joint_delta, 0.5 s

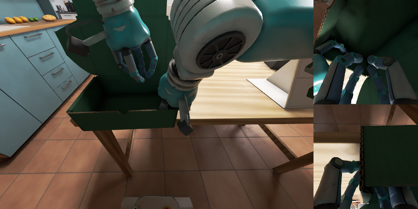R joints 63 26 -79 116 36 -92 53, 389 -39 805, 44 6 -90, 60 72 34, 12, tips 0 -14 118, 11 0 117, 0 11 119, -15 0 120. L joints 65 31 -59 111 65 -91 -8, 411 40 885, 15 -20 -97, 7 98 -19, 16, tips 0 13 123, 17 0 124, 0 -16 124, -13 0 124. Torso joints 415. Base. Head 0 43. Camera 160 0 1012, 73 0 -68, 0 -100 0

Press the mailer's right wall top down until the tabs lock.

R499501500498504505495488t500509494i482500488m500475482r528500481 L519480489458503578299484t500491500i491500500m500509500r510500499 B500500500 E500500
